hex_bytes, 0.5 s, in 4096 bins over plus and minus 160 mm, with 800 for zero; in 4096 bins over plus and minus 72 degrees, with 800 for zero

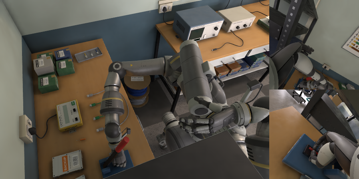R -57 972 287, -3 100 -1, 33 0 -95, 0, tips 14 31 89, 16 46 91, 6 37 60, -8 34 53, -18 33 48. L 164 458 281, -79 30 54, 58 7 81, 81, tips 13 10 103, 18 -89 104, 3 -89 105, -11 -90 102, -24 -88 86. Camera 1004, 1 79 61, 100 -1 0

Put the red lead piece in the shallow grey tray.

83A80178B800800800FFF80C82D7F28087CF7EE8018027C38027FE7E07F980E7DD800800800800800800000800800800800800800800800800800800800800800800
